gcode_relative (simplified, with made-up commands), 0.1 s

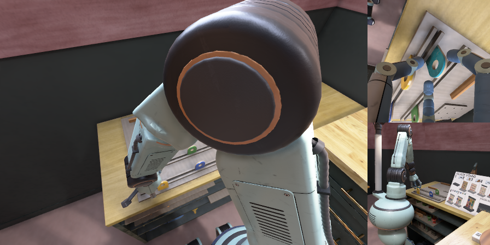R 312 211 73, 24 0 -97, 97 2 24, 47, tips 0 -17 147, 34 19 147, -34 19 147. Base. Camera 46 180 697, 61 -25 -75, -38 -92 0

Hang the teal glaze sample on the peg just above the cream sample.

G91 G1 X-0.1 Y-0.2 Z-4.4 A0.0 B0.0 C0.0 S47.7
